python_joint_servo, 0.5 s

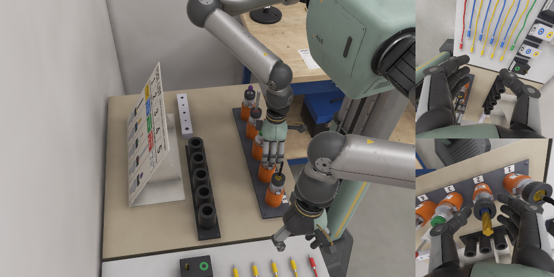R joints 89 2 -112 124 -68 -16 143, 283 30 1002, 1 7 -100, 41 91 7, 54, tips 0 -34 145, 23 31 146, 0 37 147, -23 31 146. L joints 125 71 -127 122 -81 7 -42, 417 385 1135, -1 0 -100, 100 0 -1, 56, tips 0 38 145, 23 -36 146, 0 -36 147, -23 -36 146. Torso joints 908. Base. Camera 760 699 1951, -24 -62 -74, -94 35 1
right.servo_j([1.551, 0.041, -1.963, 2.168, -1.192, -0.286, 2.496])
right.gripper.move(0.054)
right.move_thumb(0.000, -0.034, 0.145)
right.move_index(0.023, 0.031, 0.146)
right.move_middle(0.000, 0.037, 0.147)
right.move_ring(-0.023, 0.031, 0.146)
left.servo_j([2.184, 1.240, -2.220, 2.122, -1.420, 0.130, -0.738])
left.gripper.move(0.056)
left.move_thumb(0.000, 0.038, 0.145)
left.move_index(0.023, -0.036, 0.146)
left.move_middle(0.000, -0.036, 0.147)
left.move_ring(-0.023, -0.036, 0.146)
torso.move(0.908)
base.move(0.000, 0.000, 0.000)

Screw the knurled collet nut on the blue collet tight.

right.servo_j([1.633, 0.028, -2.029, 2.134, -1.059, -0.161, 1.404])
right.gripper.move(0.051)
right.move_thumb(0.000, -0.035, 0.145)
right.move_index(0.023, 0.033, 0.146)
right.move_middle(0.000, 0.034, 0.147)
right.move_ring(-0.023, 0.033, 0.146)
left.servo_j([2.182, 1.241, -2.221, 2.122, -1.418, 0.129, -0.738])
left.move_ring(-0.023, -0.037, 0.146)
